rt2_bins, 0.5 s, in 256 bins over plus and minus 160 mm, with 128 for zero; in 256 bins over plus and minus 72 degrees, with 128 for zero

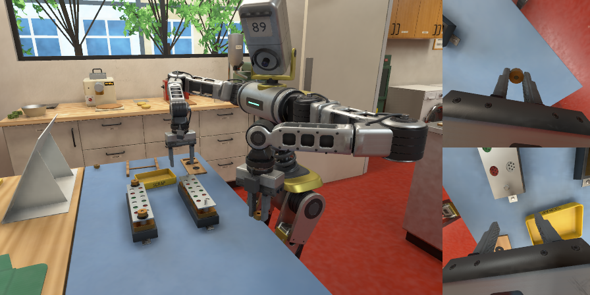R 349 -138 104, 0 1 -100, 100 -3 0, 68. L 286 340 120, 0 0 -100, -47 88 0, 25. Base. Camera 629 908 513, -37 -87 -31, -92 40 -1

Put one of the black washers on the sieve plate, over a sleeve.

0 101 43 124 128 129 130 98 128 128 128 128 128 128 255 128 128 128
